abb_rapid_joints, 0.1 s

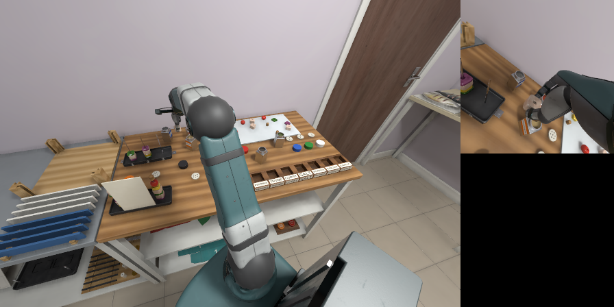R joints 16 30 82 30 13, 705 -161 1018, 6 12 -99, 90 -44 0, 14, tips 15 27 125, 15 68 125, 6 45 63. Torso joints 565. Base. Head -42 44. Camera 1 118 1521, 54 -48 -69, -67 -74 0
MoveAbsJ [15.9,30.2,82.1,30.2,12.7], vmax, fine, tool0;
g_MoveTo 14.0;
Set_thumb [15.1,27.4,124.6];
Set_index [15.2,67.9,125.2];
Set_middle [6.5,44.8,63.1];
Set_torso [564.8];
Set_base [0.0,0.0,0.0];
Set_head [-41.9,44.0];

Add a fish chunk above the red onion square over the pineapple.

MoveAbsJ [11.0,32.0,77.6,32.9,13.1], vmax, fine, tool0;
g_MoveTo 0.3;
Set_thumb [15.5,36.5,122.7];
Set_index [16.3,58.9,123.3];
Set_middle [6.5,44.9,63.0];
